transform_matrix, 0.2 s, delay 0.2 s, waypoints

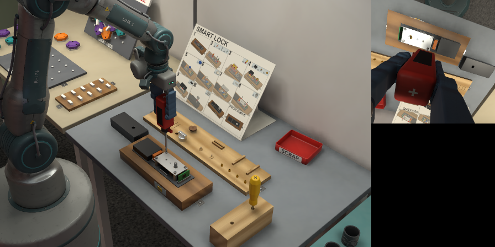R 437 -114 242, 0 -1 -100, 19 98 -1, 41. Camera -527 -959 1158, 63 49 -61, 61 -79 -1
matrix: -0.982 0.187 -0.002 0.437 0.187 0.982 -0.010 -0.114 0.001 -0.010 -1.000 0.242; gripper: 0.041

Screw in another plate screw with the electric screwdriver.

matrix: -0.983 0.182 -0.002 0.436 0.182 0.983 -0.003 -0.114 0.001 -0.004 -1.000 0.232; gripper: 0.032
